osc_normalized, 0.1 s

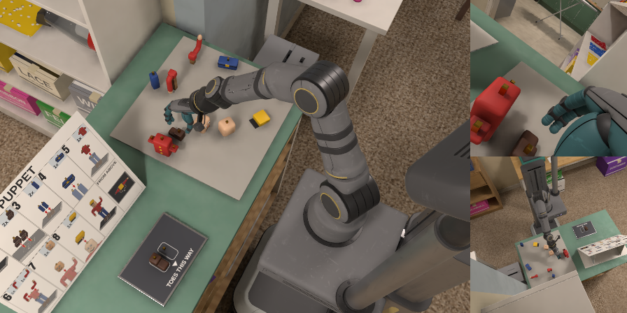R 539 -55 66, 1 20 -98, 100 -6 0, 44, tips 12 11 104, 17 68 106, 3 68 105. Base. Camera 124 475 1198, 18 -41 -89, -88 -47 3

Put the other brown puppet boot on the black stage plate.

[-0.002, 0.004, -0.038, 0.000, 0.000, 0.000, -0.10, 0.000, 0.000, 0.000, 0.000, 0.000, 0.000, 0.000, 0.000, 0.000, 0.000, 0.000, 0.000]
